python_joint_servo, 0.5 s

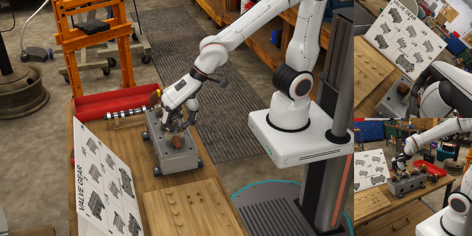R joints -9 -14 133 -13 29 0, 516 85 154, 0 -1 -100, 99 10 -1, 0, tips 24 54 155, 27 79 157, 9 64 89, -15 61 80, -31 59 72. Torso joints 472. Base. Camera 758 1172 958, -17 -81 -56, -97 24 -5
arm.servo_j([-0.161, -0.250, 2.313, -0.235, 0.511, 0.007])
arm.gripper.move(0.000)
arm.move_thumb(0.024, 0.054, 0.155)
arm.move_index(0.027, 0.079, 0.157)
arm.move_middle(0.009, 0.064, 0.089)
arm.move_ring(-0.015, 0.061, 0.080)
arm.move_little(-0.031, 0.059, 0.072)
torso.move(0.472)
base.move(0.000, 0.000, 0.000)

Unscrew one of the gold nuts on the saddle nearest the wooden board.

arm.servo_j([-0.030, -0.199, 2.268, 0.345, 0.614, -0.959])
arm.move_thumb(0.026, 0.064, 0.150)
arm.move_index(0.028, 0.070, 0.152)
arm.move_middle(0.009, 0.064, 0.090)
arm.move_little(-0.031, 0.059, 0.073)
